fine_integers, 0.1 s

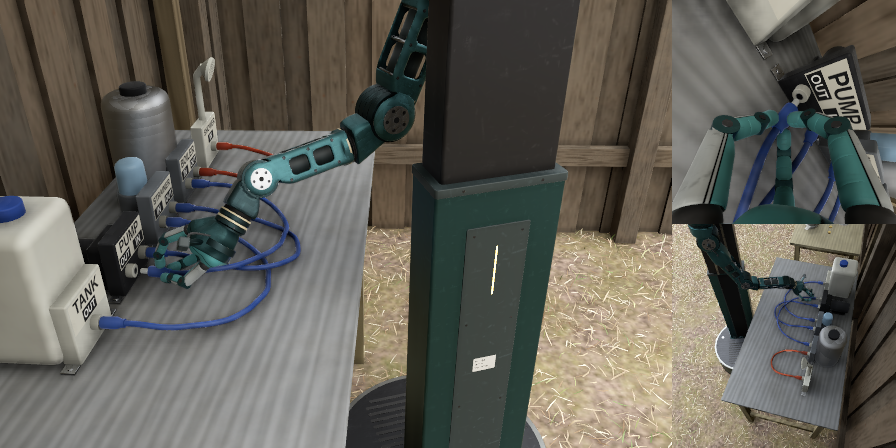R 24 555 47, 30 77 -56, 91 -6 42, 15, tips 0 -17 151, 12 7 150, -15 9 152. Base. Camera -1008 478 686, 85 -20 -49, -25 -97 -3
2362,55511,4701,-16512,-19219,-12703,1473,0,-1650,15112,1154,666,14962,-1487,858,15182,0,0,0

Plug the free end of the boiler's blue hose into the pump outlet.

2710,56553,4578,-16770,-19111,-12634,48,0,-799,14712,696,262,14652,-533,-194,14527,5,0,2
